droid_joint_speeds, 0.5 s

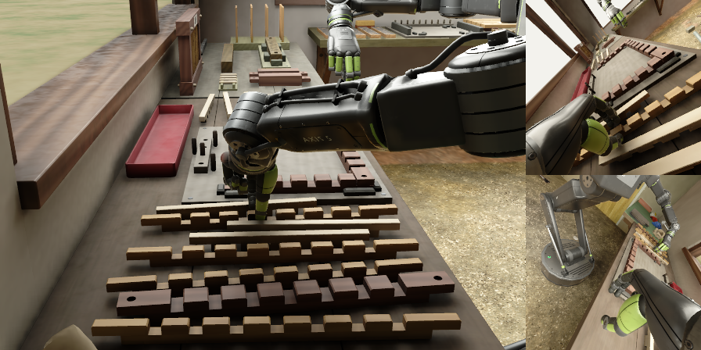R joints 85 64 -85 72 124 -97 -101, 441 -385 83, 0 0 -100, -35 94 0, 43, tips 15 18 124, 24 75 125, 7 76 125, -10 40 66, -21 39 59. L joints 78 70 -94 97 127 -44 -64, 466 263 20, 7 -18 -98, -38 90 -19, 18, tips 15 -30 124, 23 -63 125, 6 -63 125, -10 -40 66, -22 -39 60. Torso joints 371. Base. Camera 220 1016 378, 28 -89 -36, -95 -30 -1

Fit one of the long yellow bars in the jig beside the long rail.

[0.00, 0.00, 0.00, 0.00, 0.00, 0.00, 0.00, 0.55, 0.000, 0.000, 0.000, 0.000, 0.000, 0.000, 0.000, 0.000, 0.000, 0.000, 0.000, 0.000, 0.000, 0.000, 0.000, 0.01, -0.02, -0.02, 0.01, -0.08, 0.00, 0.07, 0.81, 0.000, 0.000, 0.000, 0.000, 0.000, 0.000, 0.000, 0.000, 0.000, 0.000, 0.000, 0.000, 0.000, 0.000, 0.000, 0.000, 0.000, 0.000, 0.000]
